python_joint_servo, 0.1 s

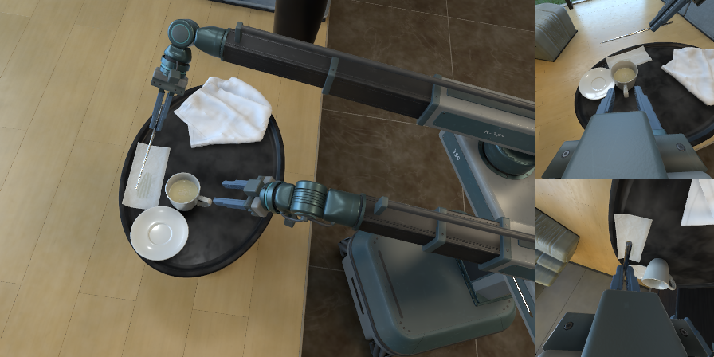R joints 28 214 226 42 -82 75, 896 -440 795, 43 52 -74, -89 36 -27, 6. L joints -26 101 127 13 -40 -17, 766 -211 821, 62 -46 -63, -60 -80 0, 36. Torso joints 483. Camera 850 186 1745, -19 -40 -90, -97 23 10
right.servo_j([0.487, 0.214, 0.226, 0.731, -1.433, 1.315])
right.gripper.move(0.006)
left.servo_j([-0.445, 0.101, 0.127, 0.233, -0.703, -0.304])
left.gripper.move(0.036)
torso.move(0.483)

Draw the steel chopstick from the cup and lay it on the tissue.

right.servo_j([0.477, 0.227, 0.238, 0.719, -1.483, 1.419])
right.gripper.move(0.000)
